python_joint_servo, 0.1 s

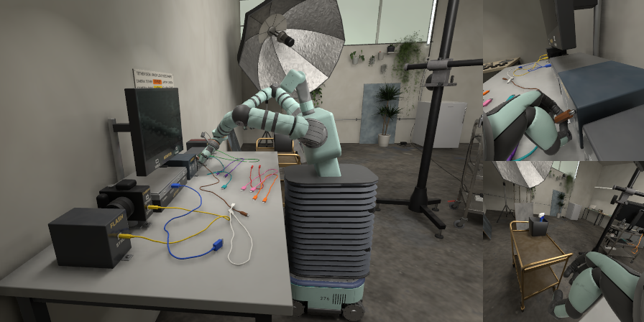R joints 150 81 -137 117 -134 138 -30, 443 -410 142, 28 -41 -87, -82 -57 0, 16, tips 14 20 91, 14 59 92, 6 37 62. L joints 122 30 -112 77 -140 112 -36, 663 118 48, 58 7 -81, 11 -99 0, 0, tips 13 -35 88, 17 -41 89, 5 -38 52. Torso joints 132. Base. Camera 292 1363 423, 11 -96 -27, -99 -11 -2
right.servo_j([2.619, 1.406, -2.389, 2.049, -2.335, 2.407, -0.530])
right.gripper.move(0.016)
right.move_thumb(0.014, 0.020, 0.091)
right.move_index(0.014, 0.059, 0.092)
right.move_middle(0.006, 0.037, 0.062)
left.servo_j([2.127, 0.518, -1.950, 1.350, -2.437, 1.951, -0.629])
left.gripper.move(0.000)
left.move_thumb(0.013, -0.035, 0.088)
left.move_index(0.017, -0.041, 0.089)
left.move_middle(0.005, -0.038, 0.052)
torso.move(0.132)
base.move(0.000, 0.000, 0.000)

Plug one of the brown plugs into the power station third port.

right.servo_j([2.620, 1.407, -2.389, 2.051, -2.335, 2.408, -0.530])
right.move_index(0.014, 0.059, 0.091)
left.servo_j([2.128, 0.519, -1.950, 1.353, -2.437, 1.952, -0.628])
left.move_thumb(0.019, -0.055, 0.074)
left.move_index(0.022, -0.023, 0.074)
